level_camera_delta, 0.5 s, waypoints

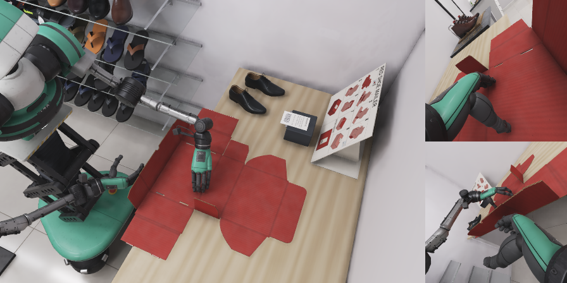R -309 1103 733, 36 1 93, 92 16 -36, 76, tips 15 1 124, 21 93 125, 4 92 126, -12 94 121, -27 91 109. L -47 1157 702, 1 100 -3, 10 3 99, 96, tips 15 12 122, 21 -106 124, 4 -105 125, -13 -107 121, -28 -103 103. Base. Camera 1952, 1 80 60, 100 -1 0

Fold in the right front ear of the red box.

R458517405467508496501t500500500i501499500m500500500r500499500l500504498 L497517504504500502491t500495502m500510503r500500500l500498500 B500500500
